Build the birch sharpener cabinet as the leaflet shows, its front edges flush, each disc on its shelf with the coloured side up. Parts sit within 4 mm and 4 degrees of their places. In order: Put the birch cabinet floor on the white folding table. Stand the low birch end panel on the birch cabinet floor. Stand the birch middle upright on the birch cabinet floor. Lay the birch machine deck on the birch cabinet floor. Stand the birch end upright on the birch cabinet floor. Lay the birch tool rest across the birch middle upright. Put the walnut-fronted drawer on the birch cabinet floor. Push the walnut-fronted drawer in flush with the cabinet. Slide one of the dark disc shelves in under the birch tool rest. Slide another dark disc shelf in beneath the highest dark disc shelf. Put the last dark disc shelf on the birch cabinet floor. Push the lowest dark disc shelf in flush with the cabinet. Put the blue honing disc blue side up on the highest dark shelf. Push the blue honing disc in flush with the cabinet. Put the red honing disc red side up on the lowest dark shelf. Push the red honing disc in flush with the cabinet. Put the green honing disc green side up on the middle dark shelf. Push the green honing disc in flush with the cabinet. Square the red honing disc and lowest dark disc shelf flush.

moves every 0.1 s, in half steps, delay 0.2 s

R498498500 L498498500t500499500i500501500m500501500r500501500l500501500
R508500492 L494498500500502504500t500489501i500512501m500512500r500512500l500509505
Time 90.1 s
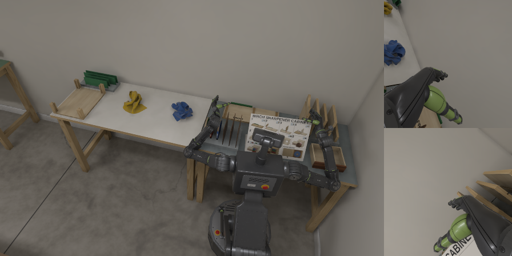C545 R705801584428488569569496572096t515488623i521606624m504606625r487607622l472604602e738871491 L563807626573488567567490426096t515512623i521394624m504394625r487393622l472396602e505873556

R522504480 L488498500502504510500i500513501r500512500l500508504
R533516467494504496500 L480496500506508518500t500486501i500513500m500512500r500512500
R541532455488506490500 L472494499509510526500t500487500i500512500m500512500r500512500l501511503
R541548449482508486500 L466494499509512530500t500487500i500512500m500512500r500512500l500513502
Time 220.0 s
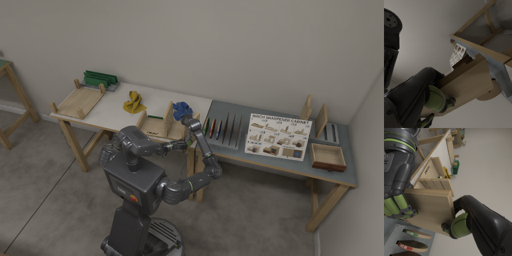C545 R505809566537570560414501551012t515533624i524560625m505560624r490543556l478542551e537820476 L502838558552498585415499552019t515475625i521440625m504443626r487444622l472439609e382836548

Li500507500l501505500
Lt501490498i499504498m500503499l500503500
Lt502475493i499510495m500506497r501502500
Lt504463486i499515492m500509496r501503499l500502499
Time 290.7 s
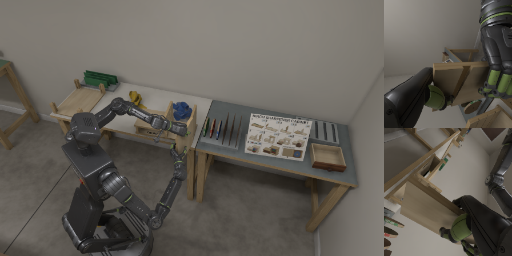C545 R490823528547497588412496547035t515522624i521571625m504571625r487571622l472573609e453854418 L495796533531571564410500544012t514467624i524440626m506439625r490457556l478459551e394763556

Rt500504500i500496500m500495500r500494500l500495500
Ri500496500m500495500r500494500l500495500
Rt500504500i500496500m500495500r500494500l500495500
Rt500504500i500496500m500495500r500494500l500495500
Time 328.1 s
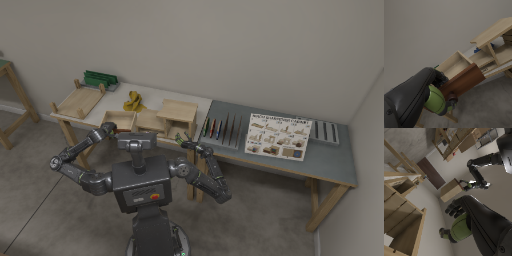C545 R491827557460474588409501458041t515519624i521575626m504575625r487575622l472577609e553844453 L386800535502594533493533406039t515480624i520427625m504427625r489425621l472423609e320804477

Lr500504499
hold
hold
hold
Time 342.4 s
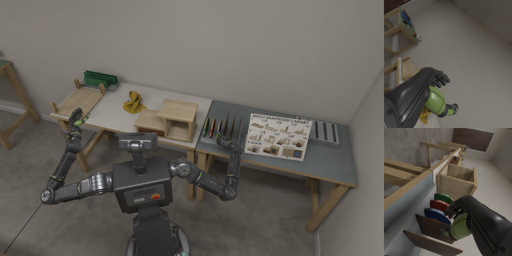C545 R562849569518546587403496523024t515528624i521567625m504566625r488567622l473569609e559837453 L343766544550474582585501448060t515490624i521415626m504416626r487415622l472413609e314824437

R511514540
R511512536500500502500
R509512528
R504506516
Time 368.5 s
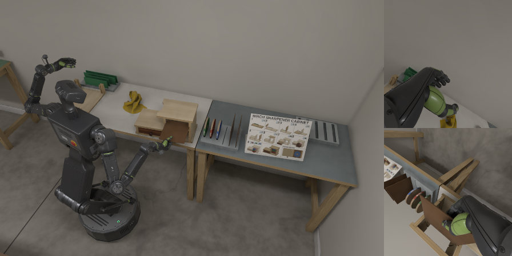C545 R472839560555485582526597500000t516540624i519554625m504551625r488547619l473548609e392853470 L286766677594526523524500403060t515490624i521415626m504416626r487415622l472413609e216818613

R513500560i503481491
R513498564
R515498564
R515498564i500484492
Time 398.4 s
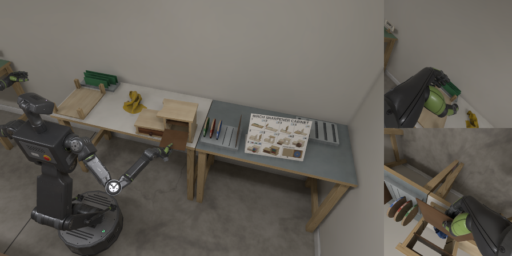C545 R472850550551496586507600500000t514538624i521552625m504551624r487549621l473550608e392835457 L217766634585526546547500412060t515490624i521415626m504416626r487415622l472413609e165818554

hold
Rt504530484i498481490m501494497
hold
hold
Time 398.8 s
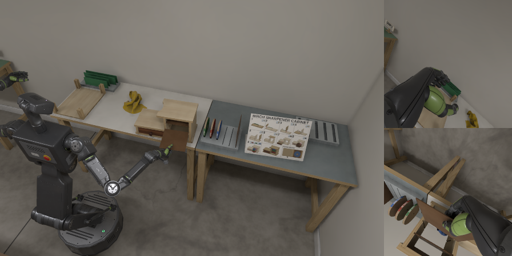C545 R472851550551492586508600505000t514538624i521552625m504551624r487549621l473551608e390837457 L217766634585526546547500412060t515490624i521415626m504416626r487415622l472413609e165818554

hold
hold
R500498490
R498496482t504530485i499480490
R496494482496500500500
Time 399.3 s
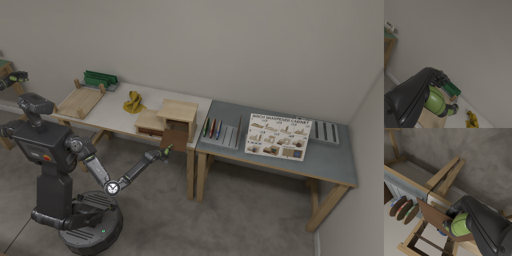C545 R472851550551492586508600504000t515538623i520552625m505551624r487549621l473551608e390837457 L217766634585526546547500412060t515490624i521415626m504416626r487415622l472413609e165818554

R496488488492500500500
R498476496486500498500
R498468506480500498500
R500462510476500498500
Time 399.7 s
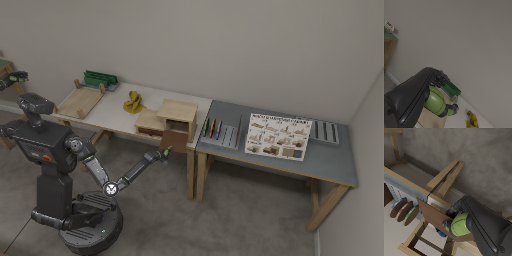C545 R471850546551495586508600501000t515538623i520552625m505551624r487549621l473550608e389836455 L217766634585526546547500412060t515490624i521415626m504416626r487415622l472413609e165818554

R500460510474500499500
R502458510472500499500
R500458512472500499500
R500460512474500499500
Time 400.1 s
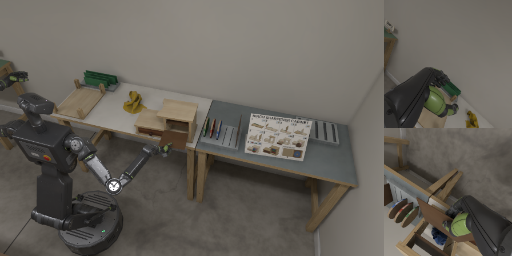C545 R471843547551510586509598484000t515538623i520552625m505551624r487549621l473551608e396828456 L217766634585526546547500412060t515490624i521415626m504416626r487415622l472413609e165818554

R500462510476500496500
R500468508480500498500e526478523
R500476506486500498500e518490522
R500486502e508496512
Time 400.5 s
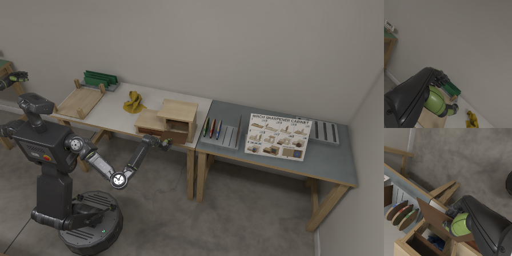C545 R472835549551526582510593464000t515538623i520552625m505551624r487549621l473551608e404819460 L217766634585526546547500412060t515490624i521415626m504416626r487415622l472413609e165818554

Re502498504
R500498500500500500500
hold
Rt505530485m500495498
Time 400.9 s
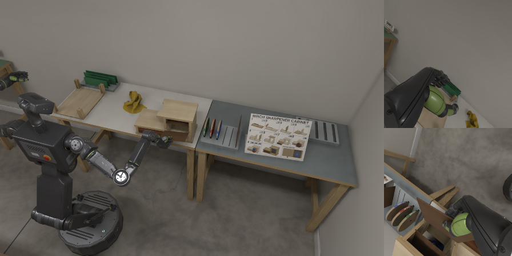C545 R472832550551531580511590458000t515538623i520552625m505551624r487549621l473550608e407817463 L217766634585526546547500412060t515490624i521415626m504416626r487415622l472413609e165818554

R500498506498502500500
R500498510498502502500
hold
R498496504500500500500
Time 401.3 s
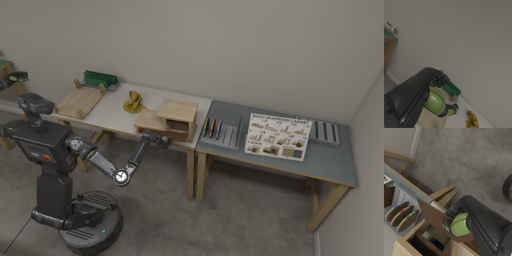C545 R472832551551533579510589456000t515538623i520552625m504551624r487549621l473550608e408816464 L217766634585526546547500412060t515490624i521415626m504416626r487415622l472413609e165818554

hold
hold
R500496500
R500496500502498498500
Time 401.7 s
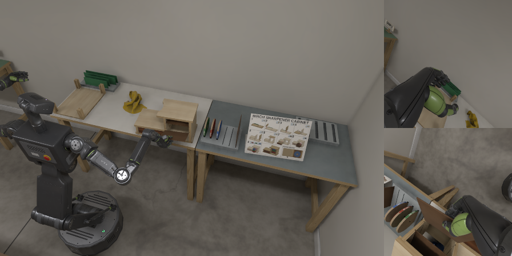C545 R472832551551533579510589456000t515538623i520552625m504551624r487549621l473550608e408816464 L217766634585526546547500412060t515490624i521415626m504416626r487415622l472413609e165818554

hold
hold
hold
R500496508
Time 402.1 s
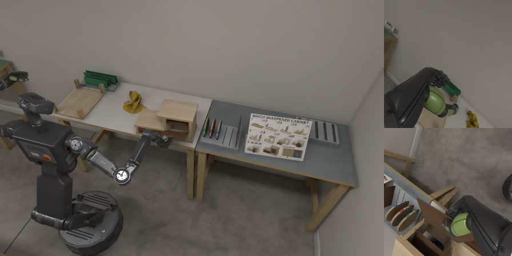C545 R472832551551532580511589457000t515538623i520552625m504551624r487549621l473550608e408816464 L217766634585526546547500412060t515490624i521415626m504416626r487415622l472413609e165818554

R500496514498502500500
R500496514
R500500510500500500500
R500506504506500500500
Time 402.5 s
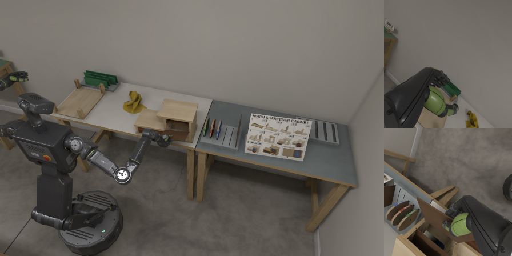C545 R472832553552533579510589456000t515538623i520552625m504551624r487549621l473550608e410815466 L217766634585526546547500412060t515490624i521415626m504416626r487415622l472413609e165818554

R500516494512500498500
R498522490518500498500
R498526490520500498500
R498528490522500496500
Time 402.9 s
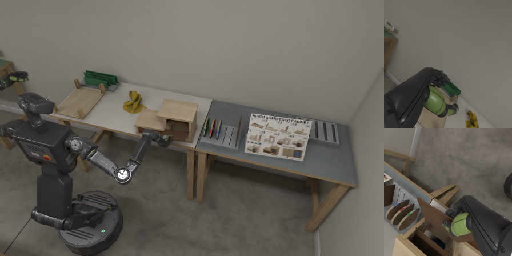C545 R472834553552528581511591461000t515538623i520552625m504551624r487549621l473550608e407819463 L217766634585526546547500412060t515490624i521415626m504416626r487415622l472413609e165818554

R498532490524500496500
R498536490526500495500
R500536492526500495500
R500536494526500497500
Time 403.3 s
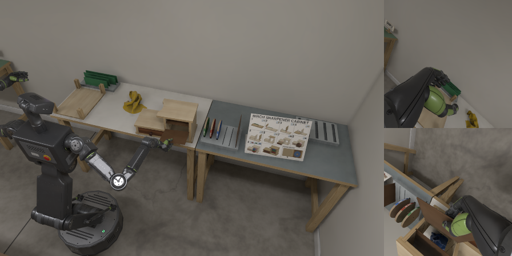C545 R472840552553515584513596475000t515538623i520552625m504551624r487549621l473550608e401826459 L217766634585526546547500412060t515490624i521415626m504416626r487415622l472413609e165818554

R500536496524500498500
R500532498522500496500
R500526498518500498500
R500514498
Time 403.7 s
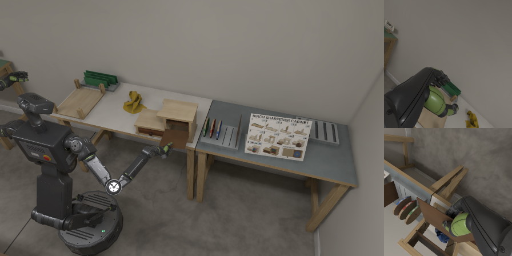C545 R472849550553495585516599496000t515538623i520552625m504551624r487549621l473550608e390837457 L217766634585526546547500412060t515490624i521415626m504416626r487415622l472413609e165818554

hold
hold
R500502502502500498500
R502504504504498498500
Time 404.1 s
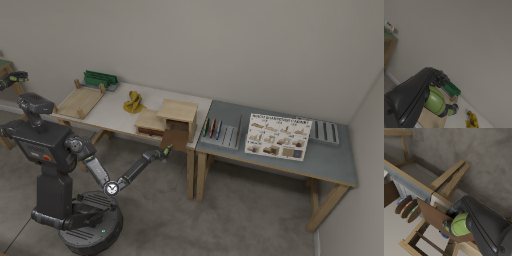C545 R472851550553490584517599501000t515538623i520552625m504551624r487549621l473550608e389838457 L217766634585526546547500412060t515490624i521415626m504416626r487415622l472413609e165818554

R502506504506498498500
R500506504
hold
hold
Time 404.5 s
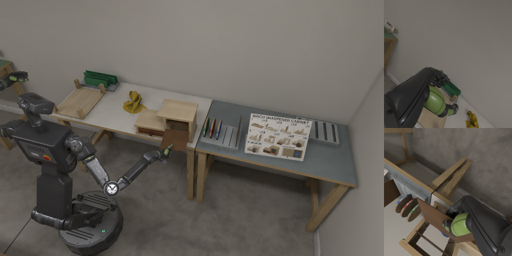C545 R472853551552487584518598504000t515538623i520552625m504551624r487549621l473550608e388839457 L217766634585526546547500412060t515490624i521415626m504416626r487415622l472413609e165818554

R500498500
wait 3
R498498502500502498500
hold
R496498504500502500500
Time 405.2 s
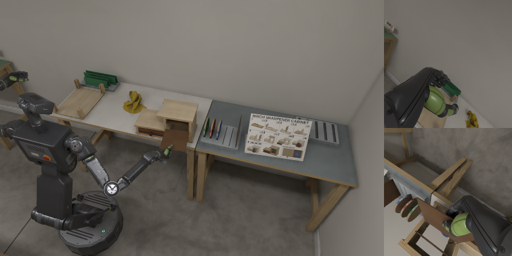C545 R472853551552486584518598504000t515538623i520552625m504551624r487549621l473550608e388839457 L217766634585526546547500412060t515490624i521415626m504416626r487415622l472413609e165818554

Rt505530485m500496498
R498496502502502500500
hold
R498498502
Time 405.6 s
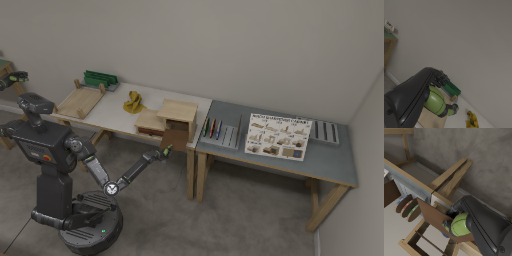C545 R472853551553487584519598504000t515538623i520552625m504551624r487549621l473550608e388841458 L217766634585526546547500412060t515490624i521415626m504416626r487415622l472413609e165818554

R498498502500502502500
R498498502
R498498502
R496498502500502498500
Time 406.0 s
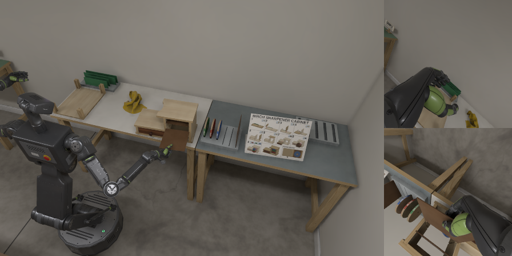C545 R471852552555487583518598504000t515538623i520552625m504551624r487549621l473550608e387841459 L217766634585526546547500412060t515490624i521415626m504416626r487415622l472413609e165818554

R496498502
R498498504500502500500
R498498504
hold
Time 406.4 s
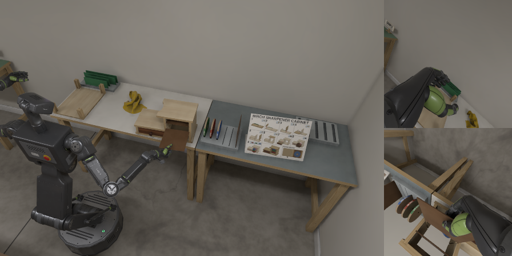C545 R471852552555487582519598504000t515539623i520552625m504551624r487549621l473550608e387842459 L217766634585526546547500412060t515490624i521415626m504416626r487415622l472413609e165818554

hold
hold
R500502510502502500500
R500502522504502498500
R503502532504502498500
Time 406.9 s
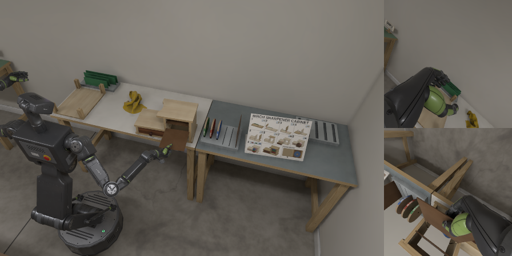C545 R471852552556487582518598503000t515539623i520552625m504551624r487549621l473550608e387843460 L217766634585526546547500412060t515490624i521415626m504416626r487415622l472413609e165818554

R505502540m500497499
R509498548502502500500e521510536
R509498552
R509498556
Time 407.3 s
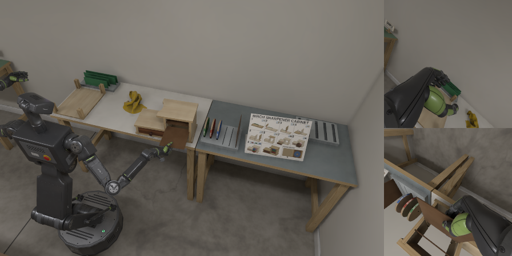C545 R471853559557485581519598505000t515539623i520552625m504551624r487549621l473550608e388846465 L217766634585526546547500412060t515490624i521415626m504416626r487415622l472413609e165818554

R511498560
R513496564
R513498564
R513498564
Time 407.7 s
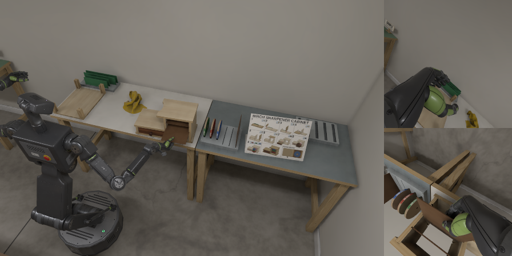C545 R474853573557484580519598505000t515539623i520552625m504552625r487549621l473550608e395848479 L217766634585526546547500412060t515490624i521415626m504416626r487415622l472413609e165818554

R513498564
R511498564
R511498562500502502500
R511498556
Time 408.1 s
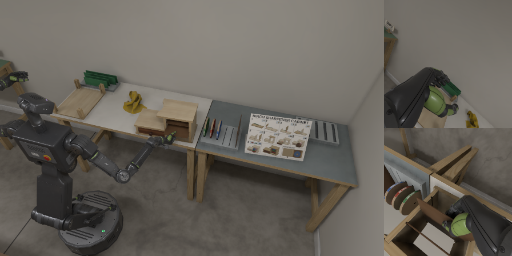C545 R477853588557484581520598505000t515539623i520552625m504552625r487549621l473550608e399849492 L217766634585526546547500412060t515490624i521415626m504416626r487415622l472413609e165818554

R507498544502500500500
R502498522
R500496506
hold
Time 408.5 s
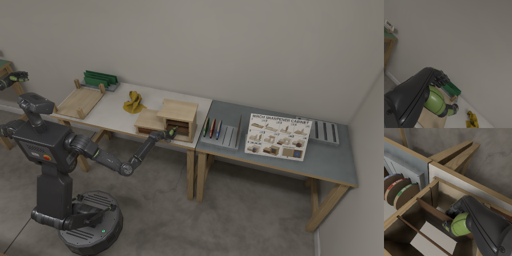C545 R479853598558484580519598505000t515538623i520552625m504552625r487549621l473550608e400848501 L217766634585526546547500412060t515490624i521415626m504416626r487415622l472413609e165818554

hold
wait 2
R498498496
hold
R498498496
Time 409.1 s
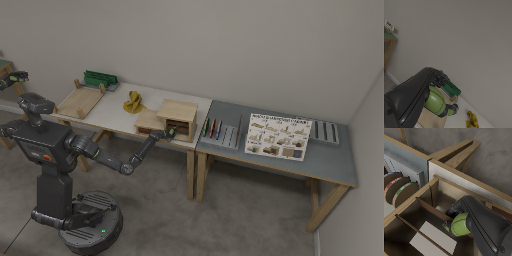C545 R479853599558484580519598505000t515539623i520552625m504552625r487549621l473550608e400848502 L217766634585526546547500412060t515490624i521415626m504416626r487415622l472413609e165818554

hold
hold
hold
R500496502
R500496504
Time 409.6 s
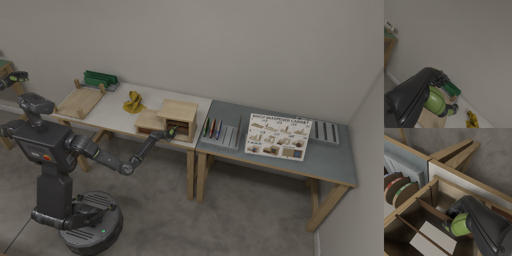C545 R479853599558484580519598505000t515539623i520552625m504552625r487549621l473550608e400848502 L217766634585526546547500412060t515490624i521415626m504416626r487415622l472413609e165818554

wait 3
R498498498500500500500t503516494i500489495m500498499r500499499
Rt500499500i500499500m500499500r500499500
Rt500498500i500502500m500502500r500502500l500502500
Rt500497500i500504500m500505500r500504500l500505500
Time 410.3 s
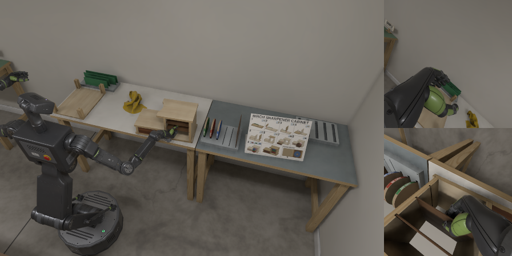C545 R479853600558485580519598505000t515538624i521553625m504552625r487549621l473550608e400848502 L217766634585526546547500412060t515490624i521415626m504416626r487415622l472413609e165818554

Rt500491500i500513501m500514500r499518502l499515501
Rt500490500i500514500m500513500r500512500
Rt500494501i500509500r501508499
Rt500498500i500502499r501505499l500506500
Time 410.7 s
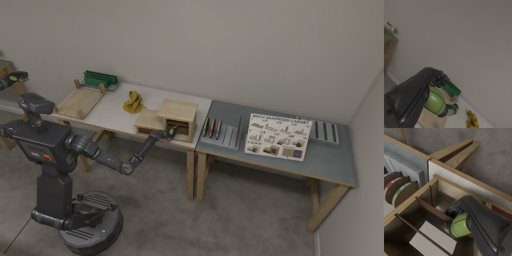C545 R479853600558484580519598505009t515534624i521558625m504557625r487555622l473557609e400848502 L217766634585526546547500412060t515490624i521415626m504416626r487415622l472413609e165818554

Ri500499500
Rm500500501
hold
R500498500
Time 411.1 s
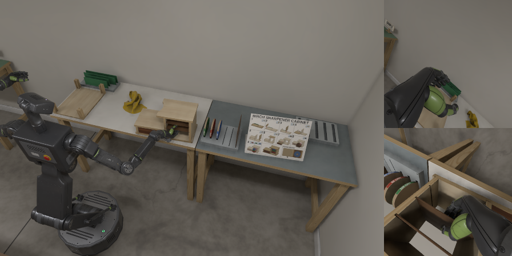C545 R479853600558484580519598505024t515527624i521566625m504566625r488566621l472568609e400848502 L217766634585526546547500412060t515490624i521415626m504416626r487415622l472413609e165818554

hold
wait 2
R496498476
R491496452
R487496430
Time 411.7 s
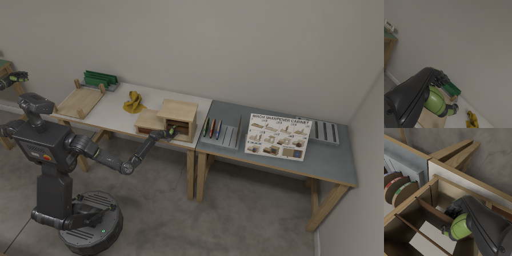C545 R479853599558484580519598505024t515527624i521566625m504566626r488567621l472569609e400849501 L217766634585526546547500412060t515490624i521415626m504416626r487415622l472413609e165818554

R484494416504500500500
R488484412514500504500
R494472416524500510500
R505456426530502513500
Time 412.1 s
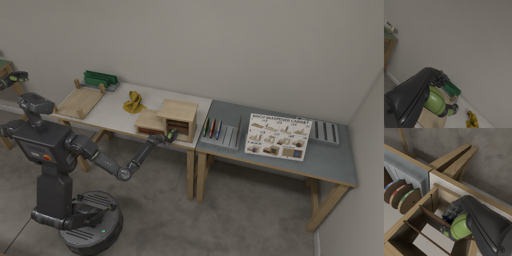C545 R477853586558484580519598506024t515527624i521566625m504566626r488567621l472569609e398849489 L217766634585526546547500412060t515490624i521415626m504416626r487415622l472413609e165818554

R511444438532502513500
R515436454530500517500
R515432470528496521500
R514434488526492523500
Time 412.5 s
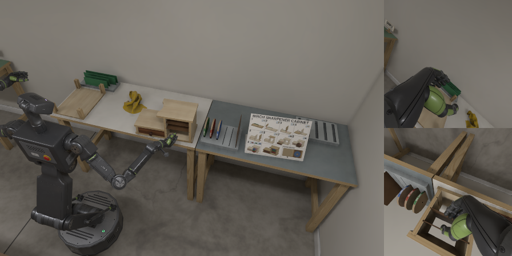C545 R477843569561473575510596527024t515527624i521566625m504566626r488567621l472569609e394847475 L217766634585526546547500412060t515490624i521415626m504416626r487415622l472413609e165818554

R510440502525490526500
R506444512521488528500
R504450516515486530500
R502456518513482530500
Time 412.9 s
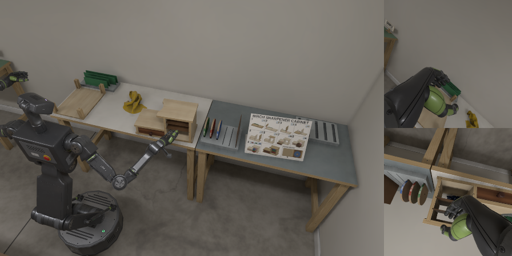C545 R481828565563470572488587547024t515527624i521566625m504566626r488567621l472569609e399841474 L217766634585526546547500412060t515490624i521415626m504416626r487415622l472413609e165818554

R498462518511482530500
R496468516507482532500
R494474514505482532500
R494478508503482532500
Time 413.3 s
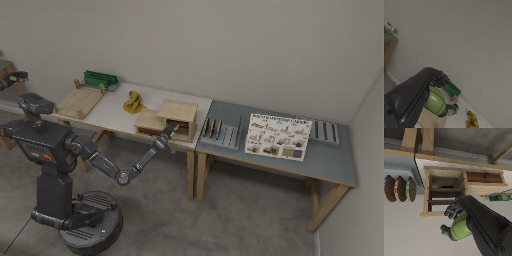C545 R481819569559477577462577552024t515527624i521566625m504566626r488567621l472569609e406834478 L217766634585526546547500412060t515490624i521415626m504416626r487415622l472413609e165818554

R494482504501482532500
R492488500501484532500
R492492496499484532500
R494496492499484534500
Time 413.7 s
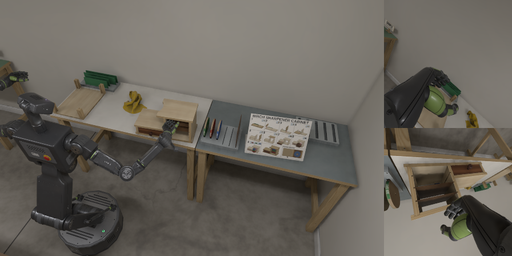C545 R479815571552490585438564546024t515527624i521566625m504566626r488567621l472569609e411827481 L217766634585526546547500412060t515490624i521415626m504416626r487415622l472413609e165818554

R494500488499484534500
R494504480499486534500
R495506474499488534500
R497514470501488534500
